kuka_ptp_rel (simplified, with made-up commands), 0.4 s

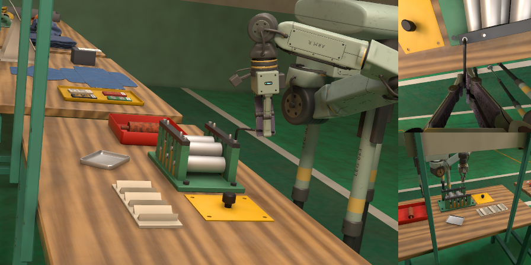R joints -105 110 61 130 53 108 -18, 441 175 152, -17 6 -98, -27 -96 -1, 3. Torso joints 617. Base. Camera 1220 1562 474, -39 -90 -22, -92 37 13

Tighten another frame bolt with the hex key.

PTP_REL {A1 0.06, A2 -0.27, A3 0.64, A4 -0.75, A5 4.10, A6 0.68, A7 18.00}
GRIP(0.0)
SET_torso({t1 0.9})
